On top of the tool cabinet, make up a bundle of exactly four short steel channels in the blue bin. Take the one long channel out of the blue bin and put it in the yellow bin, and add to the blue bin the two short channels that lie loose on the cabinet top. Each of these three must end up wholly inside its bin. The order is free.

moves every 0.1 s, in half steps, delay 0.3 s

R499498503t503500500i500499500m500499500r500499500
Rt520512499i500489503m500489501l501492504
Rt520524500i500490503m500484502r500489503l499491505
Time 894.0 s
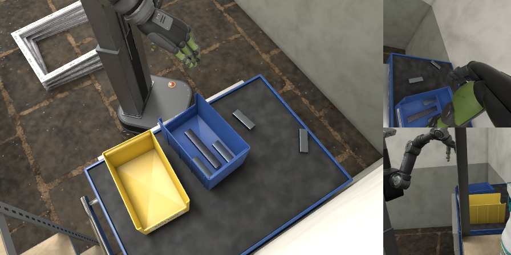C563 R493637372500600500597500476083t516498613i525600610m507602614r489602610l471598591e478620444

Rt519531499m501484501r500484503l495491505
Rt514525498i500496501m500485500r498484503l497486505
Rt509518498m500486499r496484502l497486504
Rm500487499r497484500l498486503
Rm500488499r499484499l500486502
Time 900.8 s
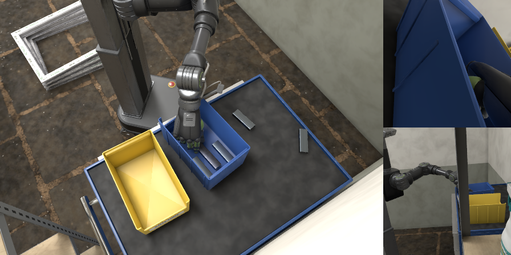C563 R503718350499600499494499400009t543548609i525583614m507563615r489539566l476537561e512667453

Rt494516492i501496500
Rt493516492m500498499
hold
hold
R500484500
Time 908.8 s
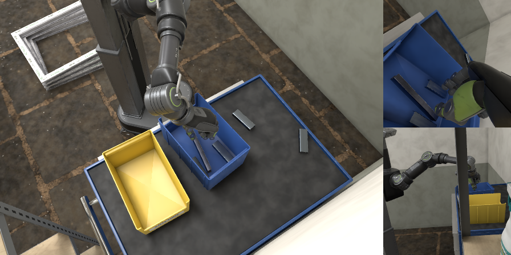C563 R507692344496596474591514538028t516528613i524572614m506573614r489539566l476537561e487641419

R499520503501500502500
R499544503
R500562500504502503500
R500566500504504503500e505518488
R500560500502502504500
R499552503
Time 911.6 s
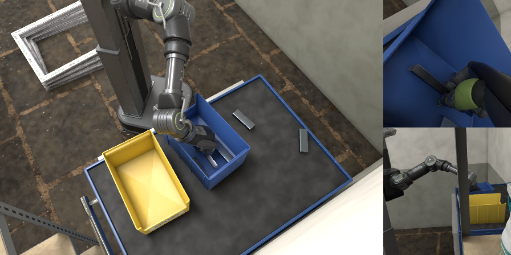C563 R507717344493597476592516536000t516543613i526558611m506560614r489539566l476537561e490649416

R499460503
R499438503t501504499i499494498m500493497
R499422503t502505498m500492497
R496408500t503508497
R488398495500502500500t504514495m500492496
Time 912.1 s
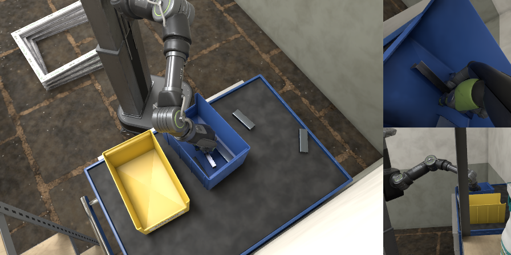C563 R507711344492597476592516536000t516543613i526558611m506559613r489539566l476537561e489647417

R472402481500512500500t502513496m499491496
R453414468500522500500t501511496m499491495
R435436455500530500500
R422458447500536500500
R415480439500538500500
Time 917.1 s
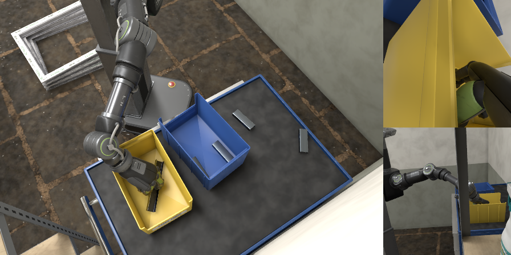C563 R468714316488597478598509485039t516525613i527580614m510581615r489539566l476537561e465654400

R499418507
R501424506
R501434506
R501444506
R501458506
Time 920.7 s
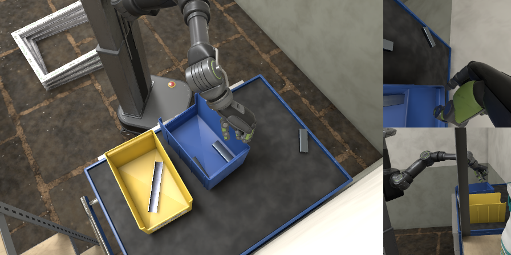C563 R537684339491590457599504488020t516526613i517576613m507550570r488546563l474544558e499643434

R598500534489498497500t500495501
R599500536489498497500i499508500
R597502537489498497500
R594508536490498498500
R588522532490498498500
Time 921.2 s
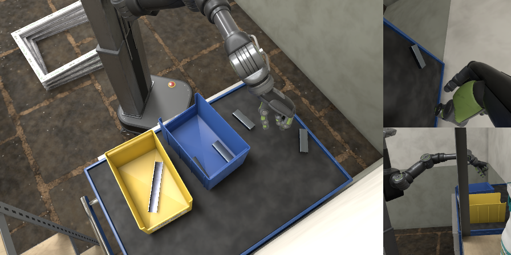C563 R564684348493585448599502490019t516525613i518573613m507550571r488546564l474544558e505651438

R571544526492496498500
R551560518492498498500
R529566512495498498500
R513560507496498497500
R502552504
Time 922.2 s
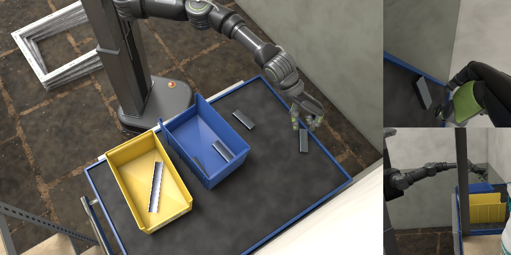C563 R587706355496580440600500492020t516524613i518573613m507550571r488546564l474544558e509667437

hold
hold
R497494504
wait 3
R509522495
R518544488
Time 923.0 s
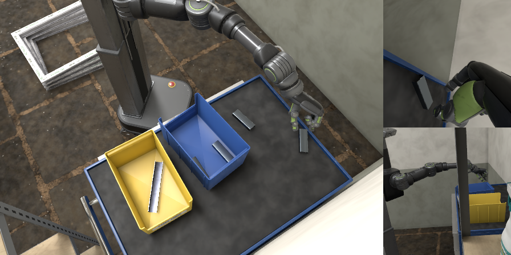C563 R587705355496580440600499492020t516524613i518573613m507550571r488546564l474544558e509667437

R514554488
R506548494
R504536503
R500526504
hold
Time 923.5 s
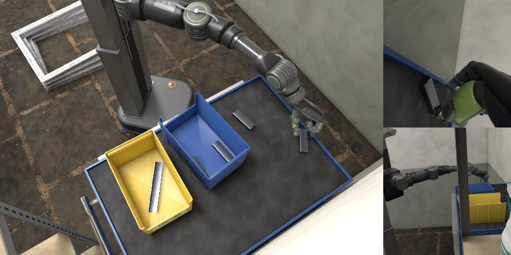C563 R589715353495580440600500492020t516524613i518573613m507550571r488546564l474544558e506674429

R496504502
hold
hold
hold
hold
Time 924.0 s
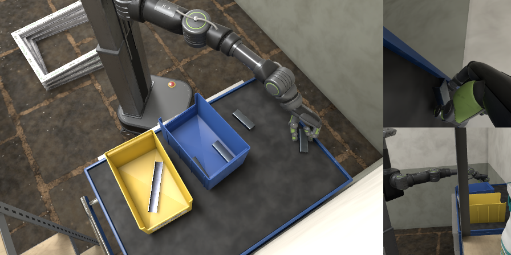C563 R590719353496580440600499492020t516524613i518573613m507550571r488546564l474544558e506676428

R499496503t501506500i501494500
Rt501511500
Rt500510500i501494499
Rt500505499i500495499m500500499r500500499
Rt501509496i501489498m500500498r500500498l500500498
Rt502509496i501492498m500499497l501500498
Ri501495499r500500498
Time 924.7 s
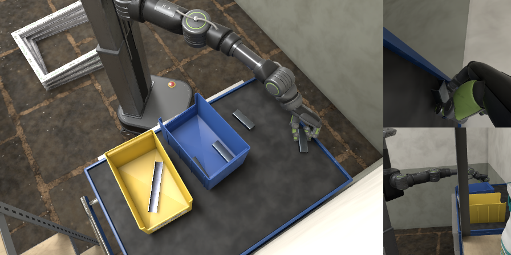C563 R590719353496580440600500492012t516530614i519567613m507550571r488546564l474544558e506676428

Rt502511497m500500497r500500498l501500498
Rm500500497r500500498
hold
Rm500500497r500500498l500500498
R496494502
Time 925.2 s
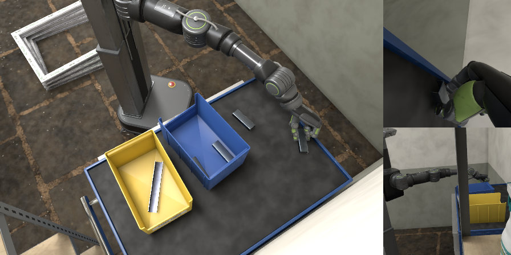C563 R590719353496580440600499492012t516528613i519564612m507549567r488546561l475544556e506676428

R494480506
R490464510t503512497m500500498r500500498l500500498
R485444515502504499500
R479428516504508498500
R475412518508512498500i500494499m500501499r500500498l500501499
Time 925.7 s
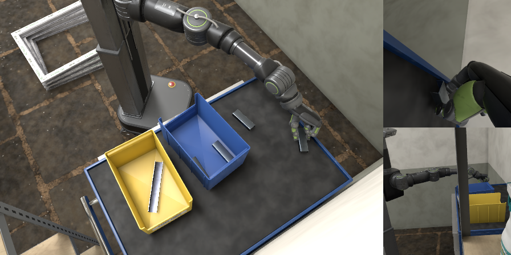C563 R589716354496580440600499492012t516528613i519564612m507549563r488546559l475544553e507674432

R471402518510518497500m500501499r500501498
R458400516512522496500t502515496i501492498
R446406513513524495500t502516495i501489497
R428418505513526495500t502518494i502486496r500501499l500501500
R415436498515526494500t503519494i503483496
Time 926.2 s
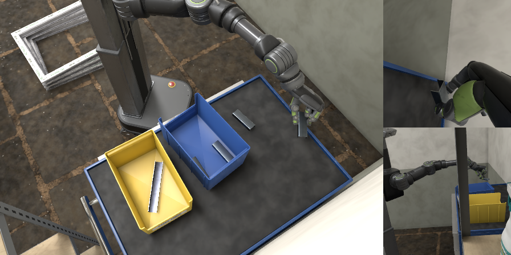C563 R582694358491584447598497480012t517529613i519565613m507550562r488547556l474545551e509661442

R401456489515528494500t503520493i503481495
R396474483516530496500
R394488480518530495500
R393494478517530493500i503483495e488472504
R390498477515528494500e487472498
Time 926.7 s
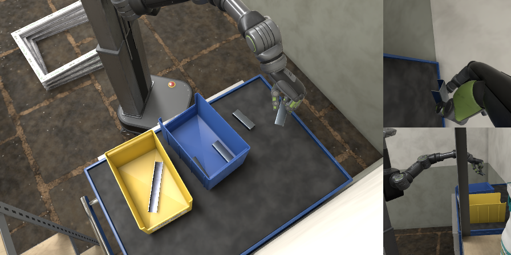C563 R560680356485591461590496457011t516530613i519565613m507550561r488548555l474546551e507651450

R393498478516528496500
R393498478516526496500t504519494i501488497
R396498479513524495500t504514496i499493498
R399504481512522496500t504509498i499498500m500500499
R407510484510520497500t503507499i499499500m500501500
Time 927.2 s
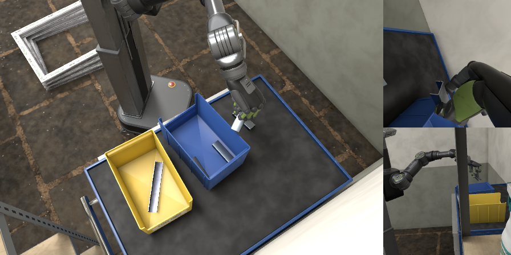C563 R532680351483596479576499435012t515528613i521563612m507550561r488548555l474546551e504644450

R422520485508516498500m500500501r500500501
R440530489506512499500t501510498l500499501
R460538494504506500500t501510497i501494499
R477538499i501493499
R489522501500502500500t500511497i501490498m500500499r500500499l500501499
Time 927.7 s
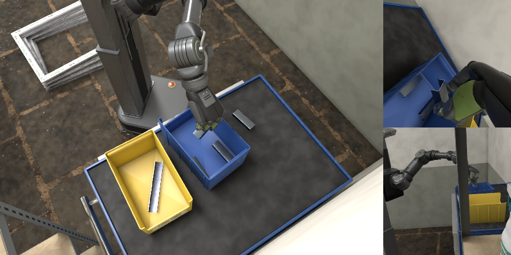C563 R510684346484598490565503424013t518529614i519566613m507550562r488548556l474546551e501641445

hold
hold
hold
hold
hold
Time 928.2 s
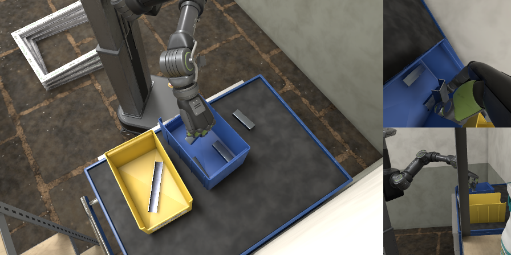C563 R506690346484598492563503423012t516529613i519566613m507550561r488548555l474546551e502642444

R501500502
hold
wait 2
R498518501500504500500
R498540501500506500500
R498554501500510500500
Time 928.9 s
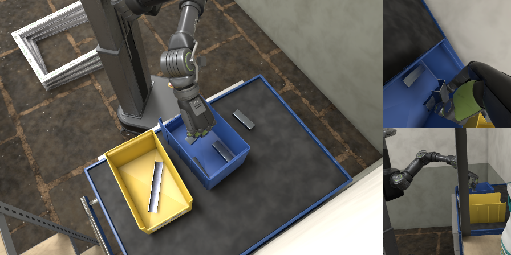C563 R507690346484598492564504423012t516529613i519566613m507550561r488548555l474546551e502642444

R498556501500512500500
R498552501500512500500
R498544501498508501500
R496536502498506501500
R499532503500506500500
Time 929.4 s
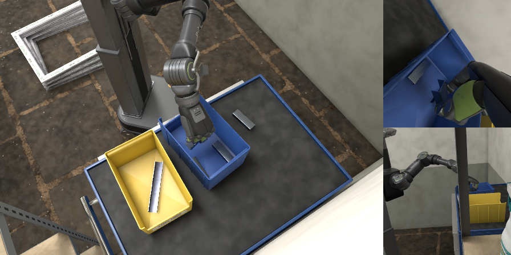C563 R506702345484598493557504418012t516529613i519566613m507550561r488548555l474546551e505647444

R506526506
R510524510
R511524512
R507524510
R504524507
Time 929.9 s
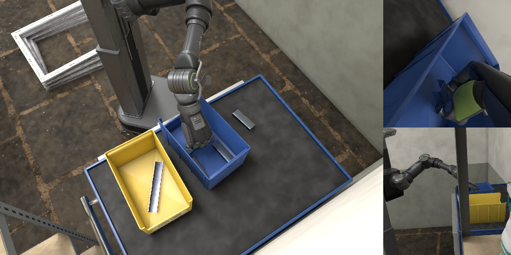C563 R507711346483598494553504415012t516529613i519566613m507550561r488548555l474546551e506651444

R500522504
R499512503
hold
hold
hold
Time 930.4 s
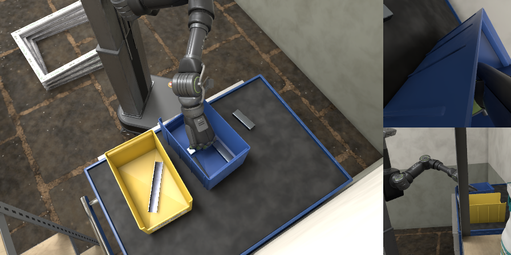C563 R509718347483598494553504415012t516530613i519565613m507550561r488548555l474546551e507653444

Rt501506499i500496499
Rt501500500i500501500
Rt500499500
Rt500498500i500501500
Rt500498500i500501500
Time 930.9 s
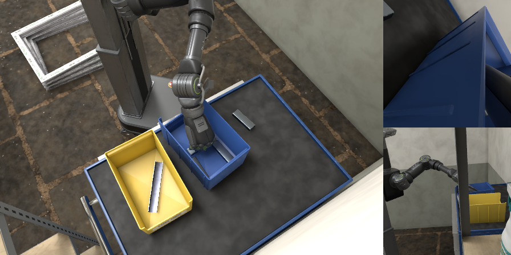C563 R509718347483598494553504415013t516529613i519566613m507550561r488548555l474546551e507653444

Rt500497499i500502500
R499498503t500494500i499508501m500500503r500499502l500499502
Rt500496500r500498503
Rt500499500m500500507r500499506l500499505
Rr500500504l500499502
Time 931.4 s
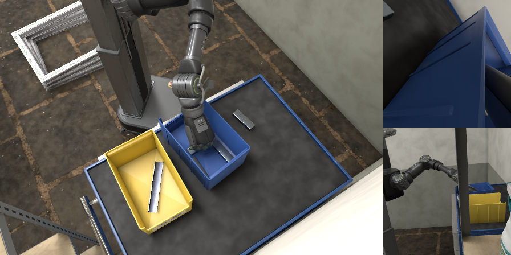C563 R509718347483598494553504415017t516526613i519568613m507550561r488548555l474546551e507653444

R499486503m500501503r500500502l501498503
R501466502m500500502r500500503l500499503
R501444502m500500502
R499424503
R501416506500494500500m500500502
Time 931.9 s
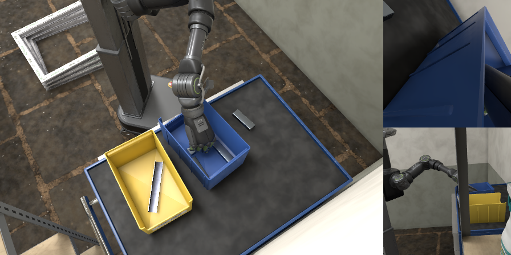C563 R509716347483598494553504415023t516524613i518575613m507550568r488546561l474544555e507652445

R506418508502482499500
R512428510504472498500
R513444511504466498500
R517454516504464500500
R521462518504464500500
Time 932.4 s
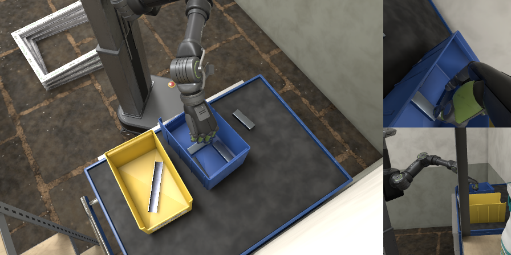C563 R510697348484598493560504420022t516524613i518575613m507550571r488546563l474544558e503644446

R527466520504462498500
R527474522504462498500
R527480522504464500500
R528484523504464500500
R530490522505462497500
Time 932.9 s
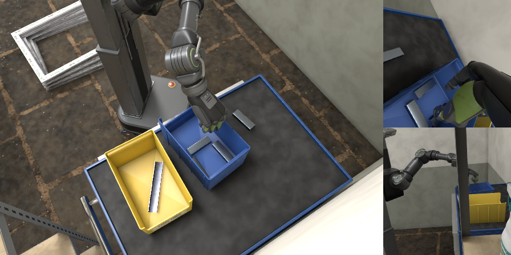C563 R516686352487599492583506445022t516524613i518575613m507550571r488546563l474544558e499638443

R530492522505462497500
R527494522504464498500
R530496522504464498500
R530498522504464500500
R530500522504464500500
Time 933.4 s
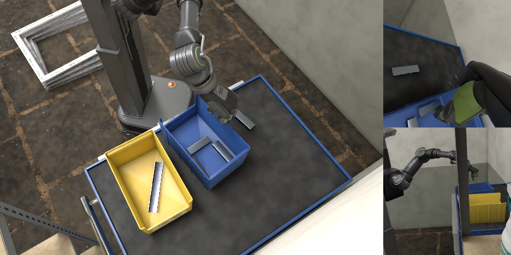C563 R524684357491599492597507477022t516524613i518575613m507550571r488546563l474544558e496636439

R528504523506464499500
R528506523505462497500
R527510522504462498500
R527514522504464498500
R527518522504464498500
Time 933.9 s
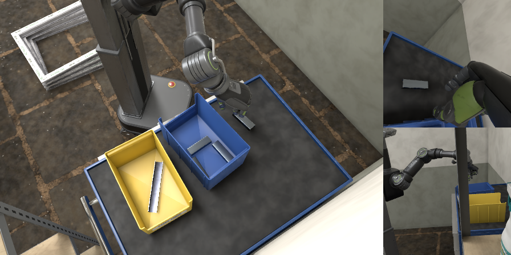C563 R532684363494600494599507510022t516524613i518575613m507550571r488546563l474544558e494637433

R527524520504464498500
R523530517504464500500
R520536516504464500500
R517542514506462499500
R513548511505464497500
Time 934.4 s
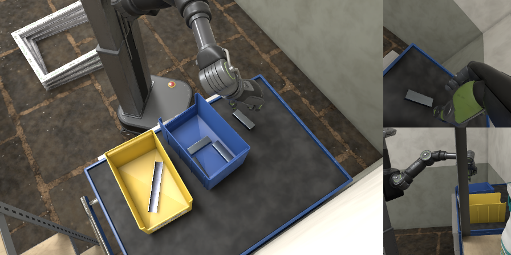C563 R540689367497600495590505543022t516524613i518575613m507550571r488546563l474544558e494643426

R506550508504472498500
R504548507502482499500
R501534506
R500514504
hold
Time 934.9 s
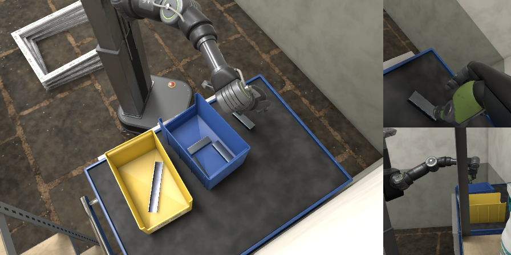C563 R544702370498600499573502568022t516524613i518575613m507550571r488546563l474544558e494654418

hold
hold
hold
R499524503
R501548502
R501556502
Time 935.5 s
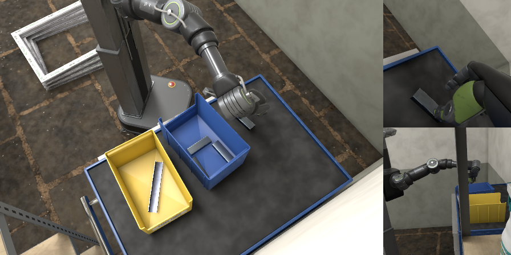C563 R544705370498600499572502570022t516524613i518575613m507550571r488546563l474544558e495655418

R501548502
R497538504
R497524504
R497510504
R499502503
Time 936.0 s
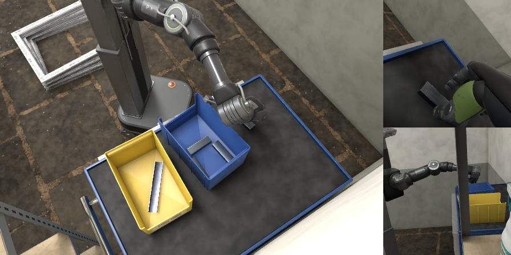C563 R544717370498600499572502570022t516524613i518575613m507550571r488546563l474544558e496660418

R499500503
hold
Rt500502500i500499500
R499498503t500508500i500494500
Rt500511500i501491499
Rt500505500i500499500
R499498503t501506499i501496500m500500499
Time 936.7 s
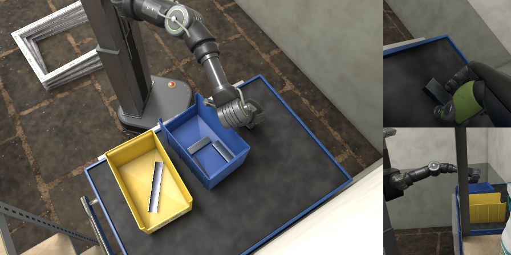C563 R544719370498600499572502570022t516524613i518575613m507550571r488546563l474544558e497660418

Rt502513495i502489498m500499497r500500498l501500498
Rt503521492i503480496
Rr500500498
Ri502481495m500500497r500500498l501500498
Rt503519493r500500498
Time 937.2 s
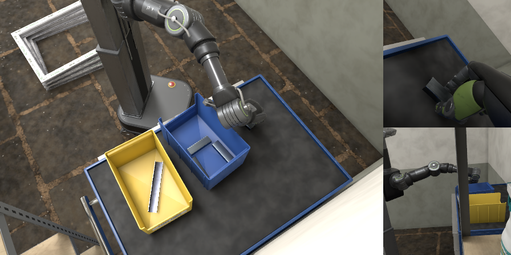C563 R544719370498600499572502570011t516532613i519569613m507550569r488546562l474544557e497660418

Rm500500497r500500498l500500498
Rt504520493i503483496m500500497r500500498l500500498
R499494503
R499480503m500500498r500500498l500500498
R499462503
